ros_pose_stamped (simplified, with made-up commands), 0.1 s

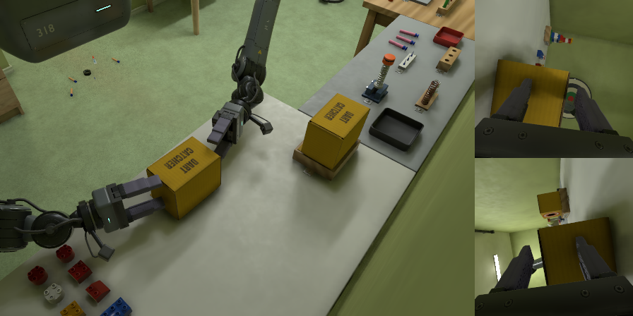R 400 -80 91, 34 94 -4, 0 -4 -100, 66. L 399 97 92, 35 -94 -4, 0 -4 100, 66. Base. Camera 821 -314 742, -43 50 -76, 73 68 4
right_pose: {position: {x: 0.4003, y: -0.0800, z: 0.0915}, orientation: {x: -0.710, y: 0.118, z: -0.124, w: 0.684}}
right_gripper: {position: 0.0660}
left_pose: {position: {x: 0.3991, y: 0.0966, z: 0.0921}, orientation: {x: 0.709, y: 0.124, z: 0.126, w: 0.683}}
left_gripper: {position: 0.0662}
base: {forward: 0.0000, left: 0.0000, turn_left: 0.000}

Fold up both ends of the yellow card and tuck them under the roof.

right_pose: {position: {x: 0.4005, y: -0.1021, z: 0.0989}, orientation: {x: -0.722, y: 0.116, z: -0.125, w: 0.671}}
right_gripper: {position: 0.0940}
left_pose: {position: {x: 0.3990, y: 0.1187, z: 0.0995}, orientation: {x: 0.721, y: 0.121, z: 0.129, w: 0.670}}
left_gripper: {position: 0.0940}
base: {forward: 0.0000, left: -0.0002, turn_left: 0.000}
